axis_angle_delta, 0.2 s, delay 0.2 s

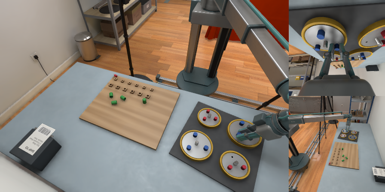R 960 274 46, -6 -42 -91, 99 -17 1, 14. Base. Camera 1369 97 633, -58 -32 -75, -41 91 -7

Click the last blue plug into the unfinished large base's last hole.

position: 0.1 0.0 -1.6; rotation: 0.92 0.40 0.02 0.8; gripper: 0.0
base: 0.0 0.0 0.0
